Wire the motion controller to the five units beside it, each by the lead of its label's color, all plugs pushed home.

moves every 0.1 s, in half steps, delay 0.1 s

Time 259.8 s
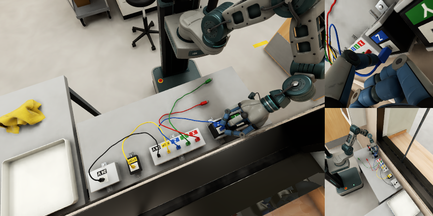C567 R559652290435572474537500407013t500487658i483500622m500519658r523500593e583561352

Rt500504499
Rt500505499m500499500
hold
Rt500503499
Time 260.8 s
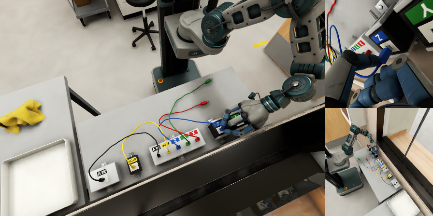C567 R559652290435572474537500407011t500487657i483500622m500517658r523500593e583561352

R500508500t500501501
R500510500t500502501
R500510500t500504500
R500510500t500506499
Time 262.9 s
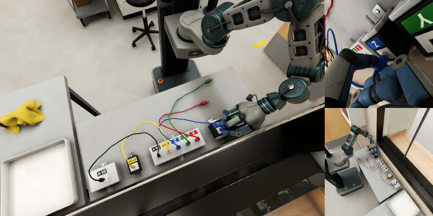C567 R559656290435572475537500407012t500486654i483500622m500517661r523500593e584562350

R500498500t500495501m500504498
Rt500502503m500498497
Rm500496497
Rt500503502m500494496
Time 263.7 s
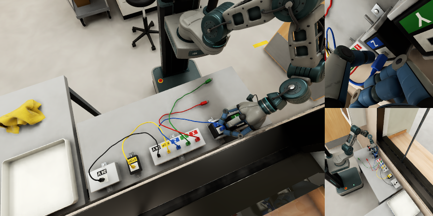C567 R559656290435572475537500407021t500478657i483500622m500519657r523500593e584562350

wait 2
R500500498t500499500
R502500496
R502496496
R502492496m500502501
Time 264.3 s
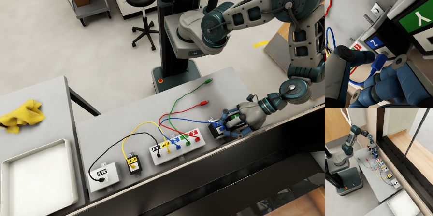C567 R559656290435572475537500407022t500478657i483500622m500519657r523500593e584563350

R502486496m500504501
R502482498m500506502
R504480498m500508502
R504484498m500510502
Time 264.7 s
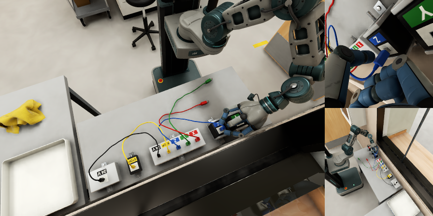C567 R559653290435572474537500407022t500478657i483500622m500519657r523500593e584562351

Rm500510502
hold
R503498494
Rm500506501
Rt500509500m500505500
Rt500511500m500491500
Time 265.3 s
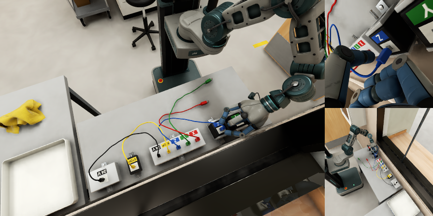C567 R559652290435572474537500407024t500478657i483500622m500521658r523500593e583561352

Rt500509500
hold
Rt500505499
Rt500507499
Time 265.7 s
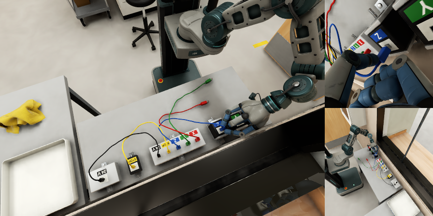C567 R559652289435572474537500407008t500486658i483500622m500513658r523500593e584561351

Rt500508498
Rt500507497
Rt500506496m500499500
Rt500504495m500497500
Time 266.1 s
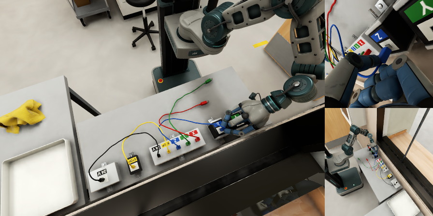C567 R559651289435572475536500407004t500490658i483500622m500513658r523500593e584561351

Rt500501495m500495499
Rt500500497m500494499
Rt500498500
Rt500498503m500495499
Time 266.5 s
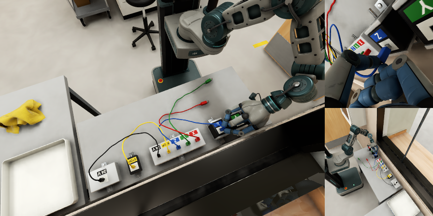C567 R559652289435572475537500407002t500489654i483500622m500511658r523500593e584561351

R500504500t500498505m500494499
R500508500
R500514500t500501500m500495499
R498518500t500502499m500494498
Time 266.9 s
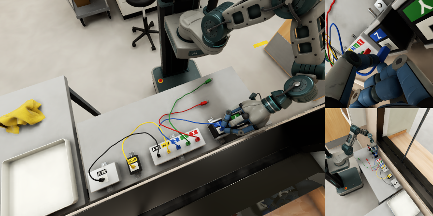C567 R559651289435572474537500407001t500488659i483500622m500508659r523500593e584561351

R498522498t500502498
R498524498t500502498m500493498
R498526498t500503498
R498528500
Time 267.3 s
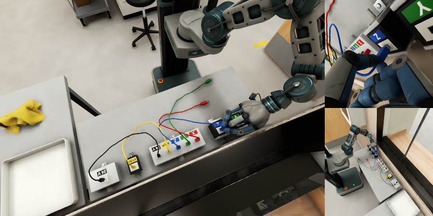C567 R560652289435571474536499407001t500487657i483500622m500507659r523500593e584562351

R496530500
hold
R492524497
hold
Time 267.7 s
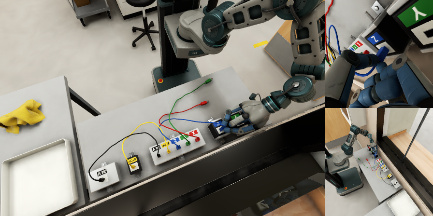C567 R560653290435571474537499407001t500487657i483500622m500506659r523500593e585562351

hold
R492516497
R492508497
R492504497
R490500497
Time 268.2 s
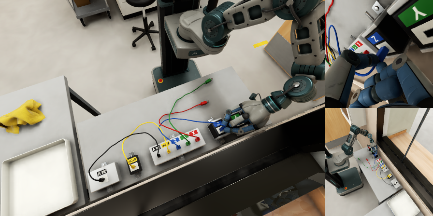C567 R560653290435572474537500407001t500486658i483500622m500506660r523500593e585562351

R490500497t500504500
Rt500506500m500494498
Rt500508499m500493498
Rt500510497
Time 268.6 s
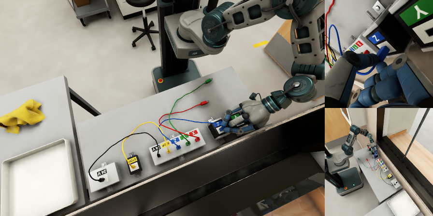C567 R560652290435572474537500407001t500487659i483500622m500507660r523500593e584561351

Rt500496499m500507501
R491504495t500488498m500509501
Rt500488498
Rt500488497m500509501
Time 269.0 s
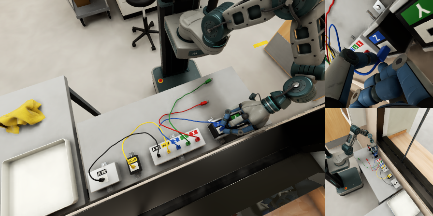C567 R559653289435572475537500407013t500480658i483500622m500512662r523500593e584561351

Rt500495499m500509500
Rt500501501m500509500
Rt500504501
R502500500t500504501m500502498
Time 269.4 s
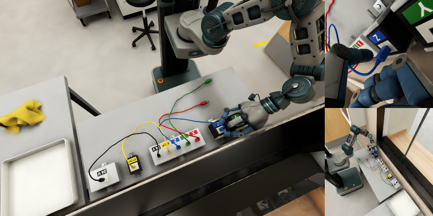C567 R559653289435572475537500407029t500474657i483500622m500522662r523500593e584562351

R500500500m500501498
Rm500505499
Rm500507499
Rm500508499
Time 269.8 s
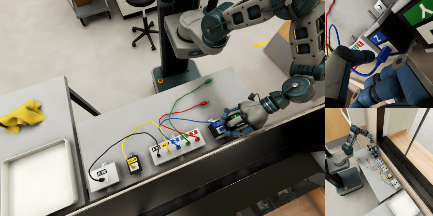C567 R559653290435572475537500407025t500477658i483500622m500522659r523500593e584561351

Rm500507499
Rm500505499
Rm500505500
Rm500505501e516502504
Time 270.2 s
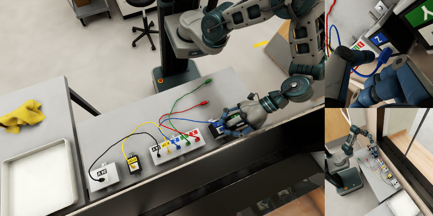C567 R558653290435572474537500407022t500477658i483500622m500519656r523500593e584561351

Rm500506504e523504508
Rm500505504e523506510
Re521508510
Rm500505503e519510510
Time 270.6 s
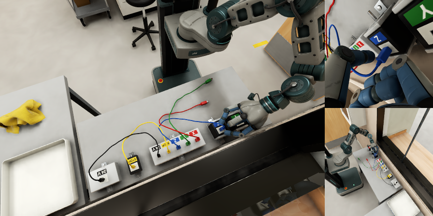C567 R559653290435572474537500407024t500477658i483500622m500520658r523500593e587561353

Rm500504502e517512510
Rm500503501e517512510
Rm500501498e517514512
Re515516513
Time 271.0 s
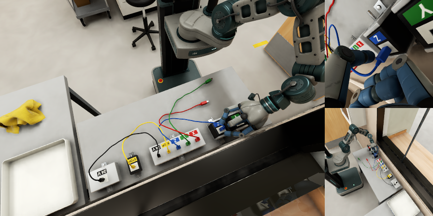C567 R559653289435572475537500407025t500477658i483500622m500521660r523500593e590563355

Rm500503498e513518513
R506498495m500504498
R510494495m500506500
R518482496m500508502
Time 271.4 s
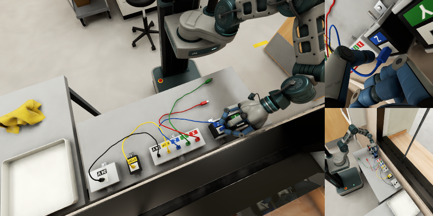C567 R559653290435572475536500407020t500477658i483500622m500516655r523500593e593566358

R526470498m500513505
R529456507502500496500m500513506
R528448519505500489500m500513505
R510440543508502481500m500501502
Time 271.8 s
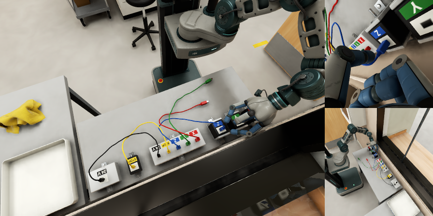C567 R564646291437574475537500407030t500477658i483500622m500526659r523500593e593564361

R496436563511500471500m500494498
R483438576516500460500m500492497
R474440587522500452500
R468452593525500445500m500497499e425454597
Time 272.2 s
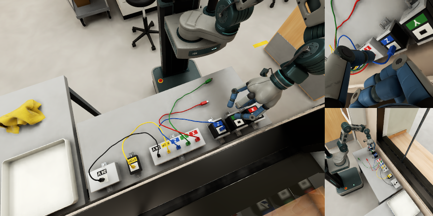C567 R563634305456588482537500407026t500477658i483500622m500523658r523500593e584551375

R468468593527500439500m500498499
R474486589526500437500
R476498583526500437500
R476510583528500435500
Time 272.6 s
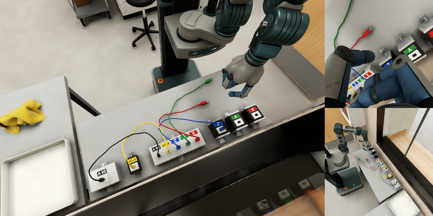C567 R558629326501600501538500407024t500477658i483500622m500520657r523500593e567543394

R476520587530500433500
R476532585528500435500
R479548578522502440500
R484566570517502450500
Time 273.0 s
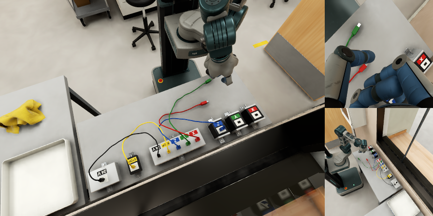C567 R555635344543588518538500407023t500477658i483500622m500520657r523500593e554543384

R486584562515500462500
R487594555512500475500
R490596547508500483500
R493586535507500489500
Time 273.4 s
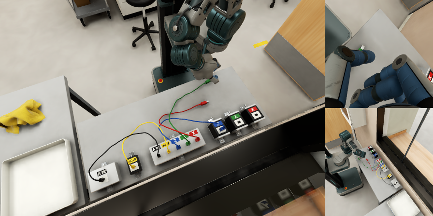C567 R553651354561575524537499407023t500477658i483500622m500520657r523500593e542547375

R494568523503498494500
R495548514502498498500
R499530506
R500514500
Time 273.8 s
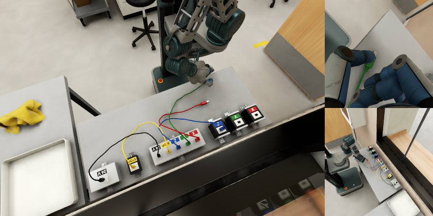C567 R552664359565571526538499407023t500477658i483500622m500520657r523500593e530554367

R500504498
hold
R500500500e511508513
hold
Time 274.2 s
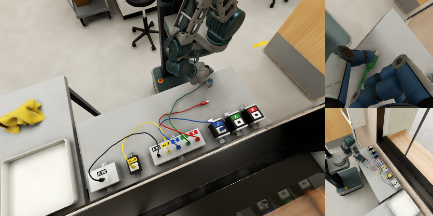C567 R552665359565572526538500407023t500477658i483500622m500520657r523500593e530554366

hold
hold
hold
R498506498500492500500
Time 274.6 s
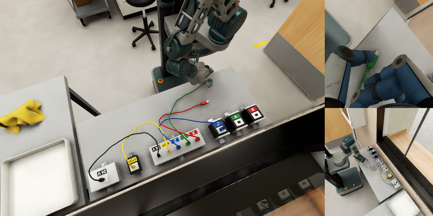C567 R552665359564572526538500407023t500477658i483500622m500520657r523500593e531556368

R495514494500484500500
R499522492500482502500
R504524496500484502500
R506524501500486500500
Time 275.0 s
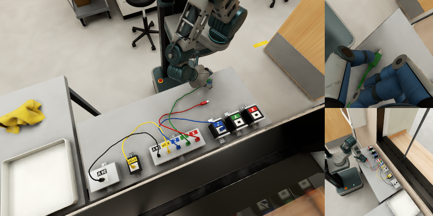C567 R552669358561572534548500412023t500477658i483500622m500520657r523500593e531559363

R506524503500490500500
R506520503
R506516503
R504510504
